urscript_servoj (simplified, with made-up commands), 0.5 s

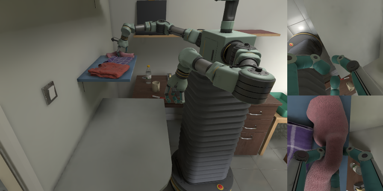R joints 108 48 -117 56 -117 83 -72, 652 -549 1164, 30 -30 -90, -57 -82 8, 26, tips 0 -24 147, 17 10 147, -17 10 147. L joints 92 65 -87 139 -126 94 49, 392 232 1115, 26 -17 -95, 97 4 25, 10, tips 0 0 146, 16 -10 108, -17 -10 108. Torso joints 496. Base. Camera 593 942 1543, -9 -87 -48, -99 11 -2
right: servoj([1.8856, 0.8365, -2.0384, 0.9705, -2.0351, 1.4472, -1.2523])
right: rq_move(208)
right: set_thumb([0.000, -0.024, 0.147])
right: set_index([0.017, 0.010, 0.147])
right: set_middle([-0.017, 0.010, 0.147])
left: servoj([1.6060, 1.1265, -1.5269, 2.4313, -2.2074, 1.6382, 0.8509])
left: rq_move(238)
left: set_thumb([0.000, 0.000, 0.146])
left: set_index([0.016, -0.010, 0.108])
left: set_middle([-0.017, -0.010, 0.108])
set_torso([0.496])
set_base([0.000, 0.000, 0.0000])

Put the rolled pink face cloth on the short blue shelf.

right: servoj([1.8424, 0.7838, -2.0098, 0.8497, -2.0129, 1.3927, -1.3000])
right: rq_move(211)
right: set_thumb([0.000, -0.022, 0.147])
right: set_index([0.016, 0.009, 0.147])
right: set_middle([-0.017, 0.010, 0.146])
left: rq_move(237)
left: set_thumb([0.000, 0.000, 0.147])
left: set_middle([-0.016, -0.010, 0.109])
set_base([0.000, 0.000, -0.0004])
